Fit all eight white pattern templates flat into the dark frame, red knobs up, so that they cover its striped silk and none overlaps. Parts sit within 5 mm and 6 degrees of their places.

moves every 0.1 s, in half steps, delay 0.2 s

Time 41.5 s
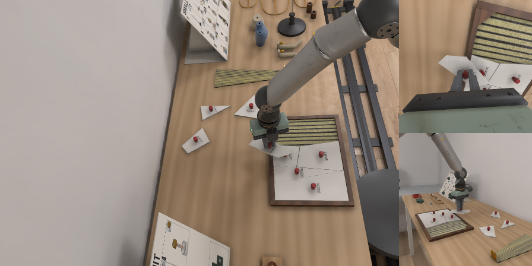C553 R521750420500600500595500530014e576620406

R565504583499442498500
R560512574501446497500
R545522555500458500500
R523530528500478500500
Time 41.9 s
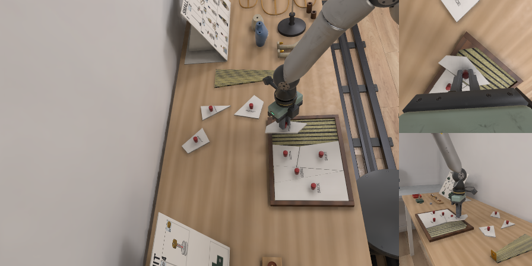C553 R536752438500600500572500569014e581616423

R508530509
R501520502
R501510502
R500506500
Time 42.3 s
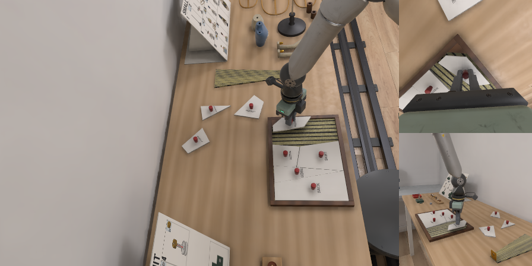C553 R539757442500600500565500576014e579618428

R500504500
R500502500
hold
hold
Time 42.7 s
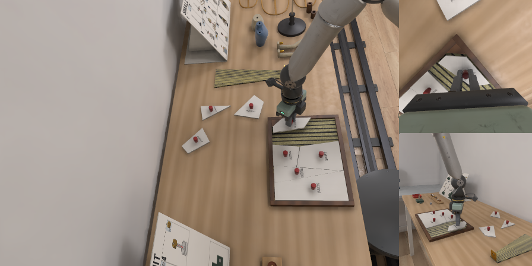C553 R539758442500600500566500576014e578619428

R498502501
R498504501
R498506501
R497508499
R498508501
R497506504
